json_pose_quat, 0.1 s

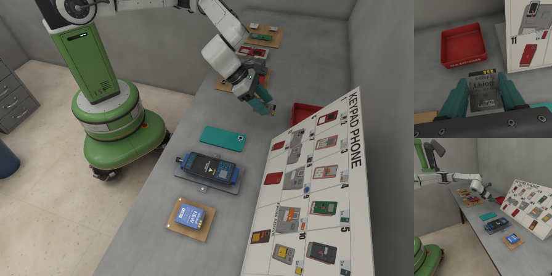R 835 353 96, 60 42 -68, 57 -82 0, 51. Base. Camera 1178 -112 618, -52 35 -78, 59 81 -2
{"arm": {"position": [0.835, 0.353, 0.096], "rotation": [0.119, -0.875, -0.273, -0.382], "gripper": 0.051}, "base": [0.000, 0.000, 0.000]}

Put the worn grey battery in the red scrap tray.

{"arm": {"position": [0.860, 0.403, 0.093], "gripper": 0.041}}
